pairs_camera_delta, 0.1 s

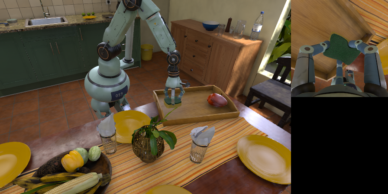R 167 18 1036, 6 91 42, -95 18 -25, 54, tips 0 -34 147, 31 18 147, -31 18 148. Camera 1470, 0 -82 -58

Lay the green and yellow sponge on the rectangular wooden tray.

position x=+16 y=+21 z=+29 rotation rx=+1.1 ry=-1.8 rz=-1.0 grip=-15 thumb thumb_x=+0 thumb_y=+5 thumb_z=-1 index index_x=-6 index_y=-3 index_z=-1 middle middle_x=+6 middle_y=-4 middle_z=-2
